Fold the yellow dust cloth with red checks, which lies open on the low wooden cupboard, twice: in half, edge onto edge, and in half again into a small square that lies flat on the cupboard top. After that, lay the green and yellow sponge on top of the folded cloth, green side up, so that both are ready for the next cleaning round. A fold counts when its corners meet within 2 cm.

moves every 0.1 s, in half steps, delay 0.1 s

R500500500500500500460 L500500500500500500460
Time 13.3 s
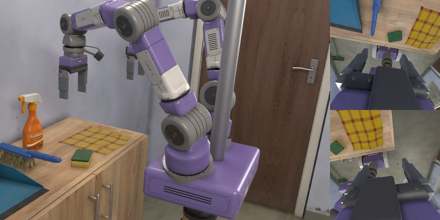C518 R479596661500600500538500592094e547522634 L432595575500600500538500592094e484524522

R499506498500494500460 L504506505500506500460
R498518499501486502460 L508518512502514499460
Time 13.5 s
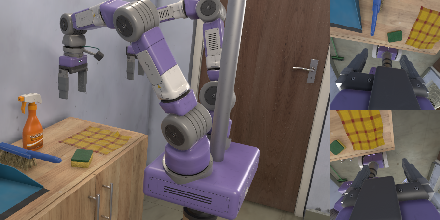C518 R479597661500600500537500593094e547522634 L432595575500600500539500592094e484524522

R497536497499472502500 L516536527502528501500
R496556493497456503460 L524556541505544503460
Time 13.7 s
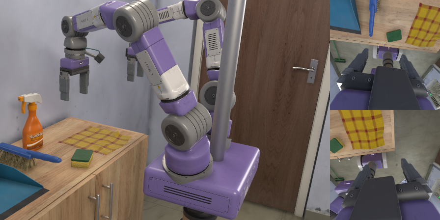C518 R479598661499600500533500594090e547522634 L433597576500600500543500590092e484524523

R493568491497444505460 L531570551505556503460
R493574490498440507465 L534578555505560503463
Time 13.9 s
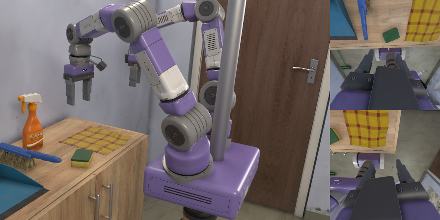C518 R478606660498600498512502599055e546523636 L437605582499600503562498579056e483525524

R493576490498438507500 L535580557507562502500
R493578490498436507500 L536578558507564502500
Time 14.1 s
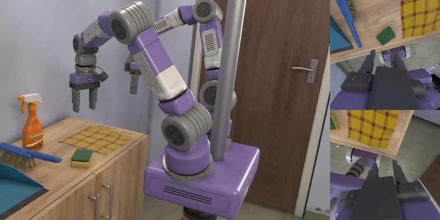C518 R478613659497600497494503600043e544524637 L440612586499600504575498566054e481527527

R493578490498438507500 L536578558505564503500
R495576491497438505500 L537578556507562502500
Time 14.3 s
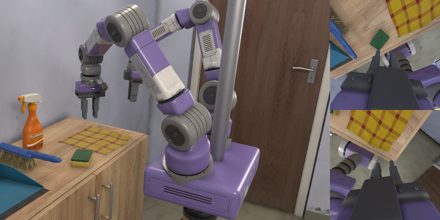C518 R477624658495600495464503593026e541526640 L445623594500600507592497540026e478529531

R495576491497436505500 L537578556507562502500
R493576490498436507500 L537578556507562502500
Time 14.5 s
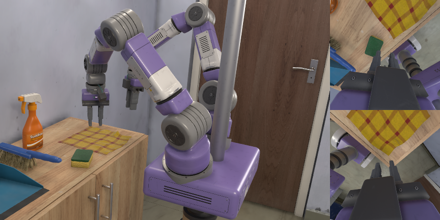C518 R476632657494600492443503582026e538529643 L449632601501600509598497517026e474533535

R495574489498440507500 L535576557507560502500
R495570491498442507500 L534570553505558503500
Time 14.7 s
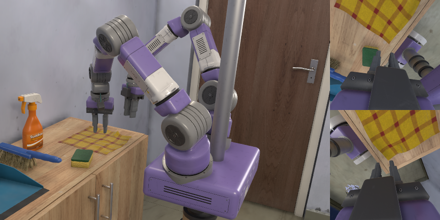C518 R475641655494599490425502566026e535532647 L453641607503599511600498493026e470538541

R496556493499454504500 L528556540505546503500
R496538495501470502500 L518538528504530501500
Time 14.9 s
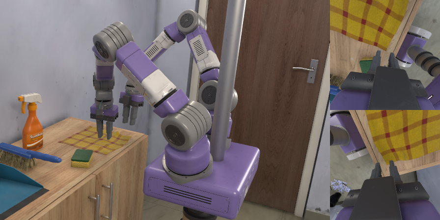C518 R475648654494599488412501548026e532537650 L457648613504599512596499472026e467544546

R499520496501484502500 L508520514502516499500
hold
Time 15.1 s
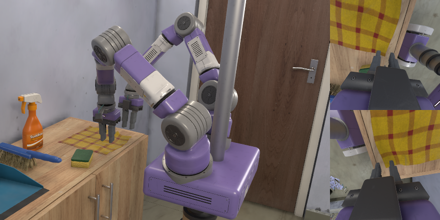C518 R475651654495599487409501541026e529540652 L458651615505599513593500464026e466547549

L500500500
R500498500500500500500
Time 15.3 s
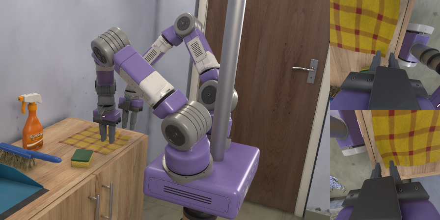C518 R475652654495599487408500539026e529540653 L458652615506599513592500461026e465548550

hold
L500500500
R500504500 L500504500
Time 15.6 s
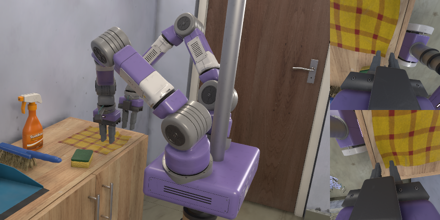C518 R475652654495599487408500538026e529540653 L458652615506599513592500462026e465548549

R500510500 L500510500
R498520501 L500520500
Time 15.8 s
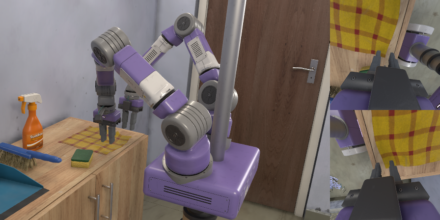C518 R475652654495599487408500539026e529540653 L458652615506599513592500462026e465548550

R499530502 L501530502
R501536502 L499536502
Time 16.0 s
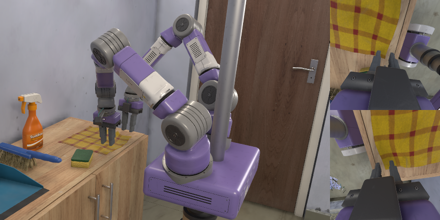C518 R474655654495599487408500539026e528541653 L458655615506599513592500462026e465549550

R501538502 L499538502
R501532502 L501532502
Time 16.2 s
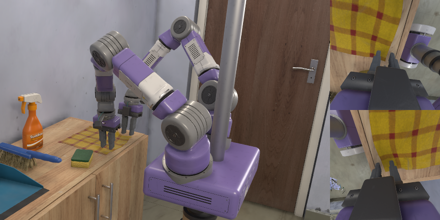C518 R474659654495599487408500539026e526544654 L458660616506599513592499462026e464551552

R501522502 L500520500
R500510500 L500510500
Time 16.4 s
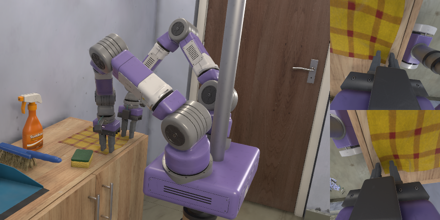C518 R474663654495599487408500539026e524546655 L458663616506599513592499462026e464554554

R500502500
hold
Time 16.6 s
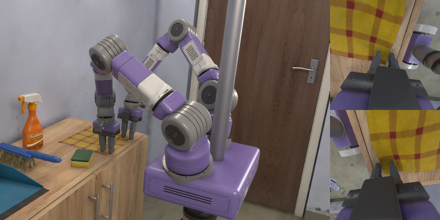C518 R474664654495599487408500539026e524547656 L458664616506599513592500462026e463554554

hold
R500504500 L500502500
R500506500 L500506500
hold
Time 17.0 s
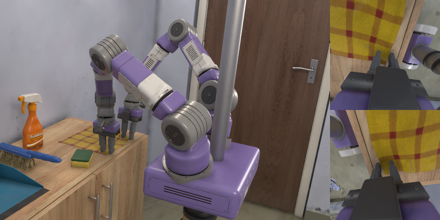C518 R474664654495599487408500539026e524547656 L458664616506599513592500462026e463554554

hold
R500506500500500500494 L500506500500500500494
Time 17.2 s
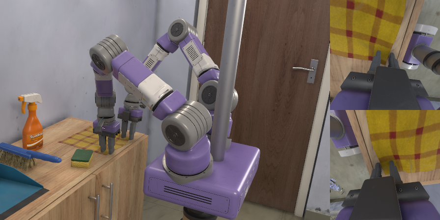C518 R474664654494599488408500539026e524547656 L458664616505599513592500462026e463554554

hold
hold
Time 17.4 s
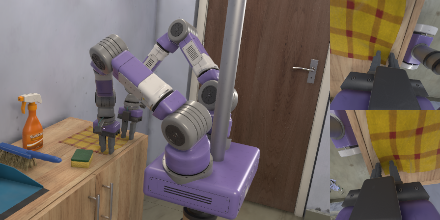C518 R474664654494599488408499539026e524547656 L458664616505599513593500462026e464554554

R500506500498500499500
hold
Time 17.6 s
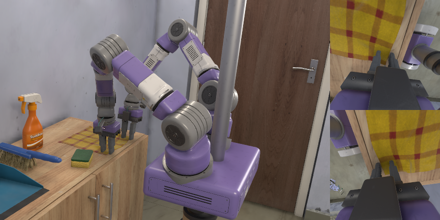C518 R474664654494599488408499539026e524547656 L458664616505599513593500462026e464554555

R502506499499500498494 L502504499499500498494
hold
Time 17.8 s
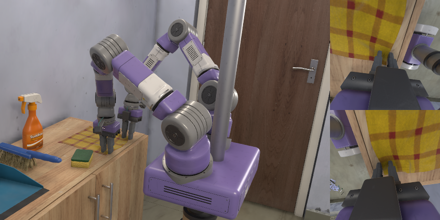C518 R474664654494599488408499539020e524547656 L458664616505599513593501462020e464554555

R504506499498500499495 L501506498500500500495
hold
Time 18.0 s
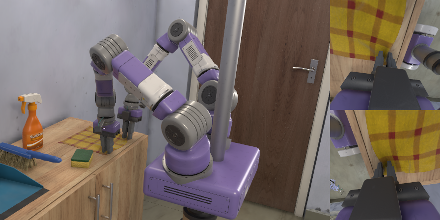C518 R474664654494599488408499538015e524547656 L458664616505599513593500462014e464554554

R502506499499500498497 L501506498498502499497
hold
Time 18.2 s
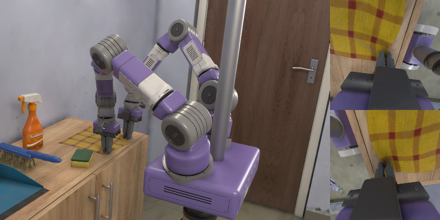C518 R474664654494599487408499538010e524547656 L458664616504599514593501462008e464554555

R500506500500500500497 L498504499499500498497
hold
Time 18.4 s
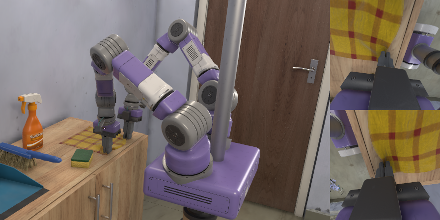C518 R474664654495599488408500538006e524547656 L458664616505599513592500461003e464554555

hold
R506500498 L504500499500500500504
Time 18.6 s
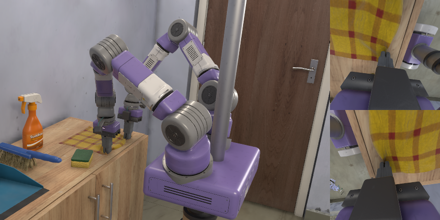C518 R474664654494599488408499538003e524547656 L458664616505599513592500461002e463554554

R513492494 L511492495
R528480488 L528480488
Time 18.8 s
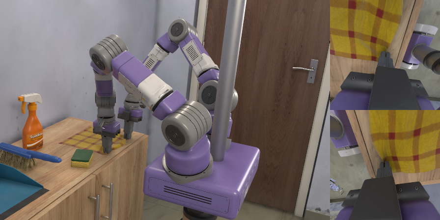C518 R475664654494599488408499538003e524546656 L459664616505599513592500462002e464554554

R548470480 L548470480
R558464477 L558464477
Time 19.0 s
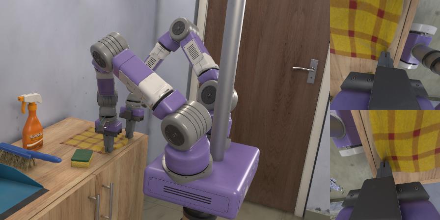C518 R477662653494599488408500538003e526544655 L461662615505599513592500462002e465551553

R558460477 L556458478
R535452486 L535452486
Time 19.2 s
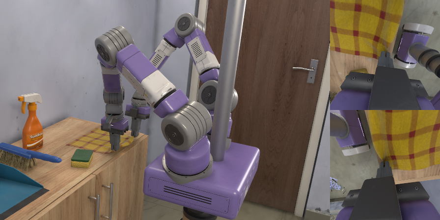C518 R484658650494599488408499538003e531539653 L468658612505599513592500462002e469546552

R499444498 L502444499
R464448512 L467448514
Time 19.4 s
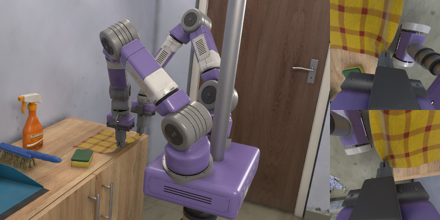C518 R488652649494599488408499539003e537534650 L472652610505599513592501462002e472541550

R437462527 L436462525
R423480530 L423480530
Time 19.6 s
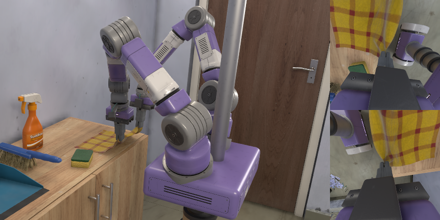C518 R487647649494599488408499539003e538533649 L471647611505599513592500461002e471540547

R422496533 L422496533
R435502527500500500500 L435504527
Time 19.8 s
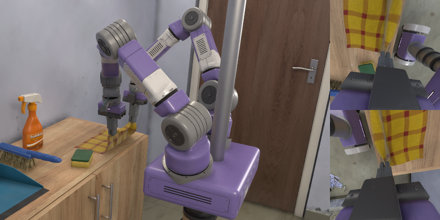C518 R477644653495599487408500538003e534535650 L461643615506599513592500461002e468543547

R454504520 L456504519
R474502510 L476502509
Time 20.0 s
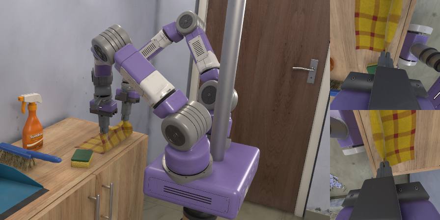C518 R469644657495599487408500538003e530539652 L453644618506599513592499461002e466547548

L490500503
hold
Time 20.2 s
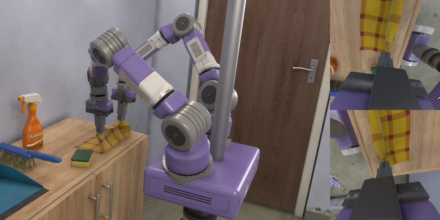C518 R466644658495599487408500538003e527541652 L450644619506599513592500462002e465549549

hold
R501500502
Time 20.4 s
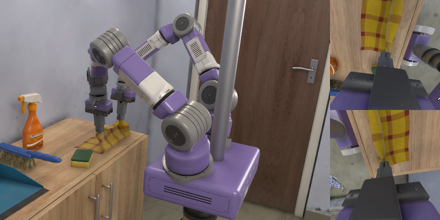C518 R466644658495599487408500538003e527541652 L450644619505599513592500462002e465549549

hold
hold
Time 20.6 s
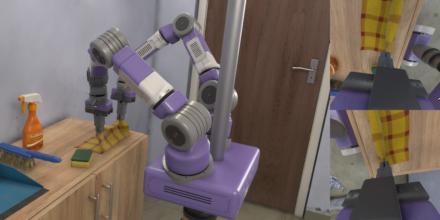C518 R466644658495599487408500538003e527541652 L450644619505599513592500461002e465549549

hold
R490506503 L489506505
R479514506 L474514510
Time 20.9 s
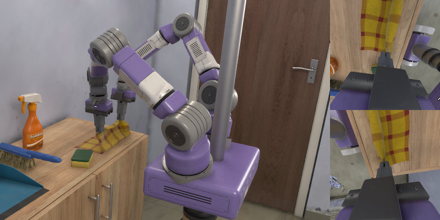C518 R466644658495599487408500538003e527541652 L450644619505599513592500461002e465549549

R460526514 L454526515
R447534517 L440534522
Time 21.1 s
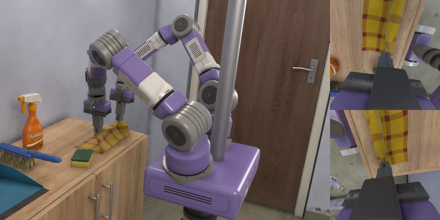C518 R464645658495599487408500538003e525543653 L448645620505599513592500461002e464551550

R445540518 L436540523
R449542517 L442542521
